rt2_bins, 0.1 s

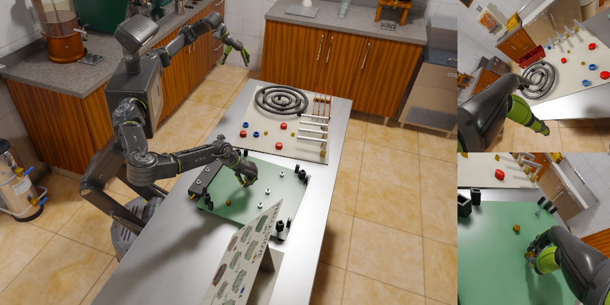R 497 -311 949, 0 0 -100, 97 23 0, 6, tips 17 34 123, 24 57 126, 4 54 125, -10 42 56, -22 41 51. L 438 274 1169, 0 0 -100, -100 0 0, 96, tips 15 12 123, 21 -106 124, 4 -106 125, -13 -107 122, -28 -104 102. Base. Camera 426 -1293 1948, 0 76 -65, 100 3 3

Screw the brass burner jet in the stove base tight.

0 128 128 128 128 128 95 255 127 128 128 128 128 128 128 128 128 128 128 128 128 128 128 128 128 128 128 128 128 0 128 128 128 128 128 128 128 128 128 128 128 128 128 128 128 128 128 128
